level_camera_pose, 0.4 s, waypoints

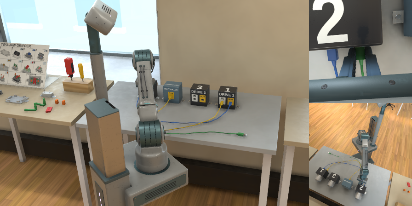R -96 1012 2065, 10 96 28, 95 0 -32, 15. Base. Camera 1917, -3 46 89, 100 5 0
R476753766510596528595500468015 B500500500

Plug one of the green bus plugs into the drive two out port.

R476753768510595530594500467000 B500500499
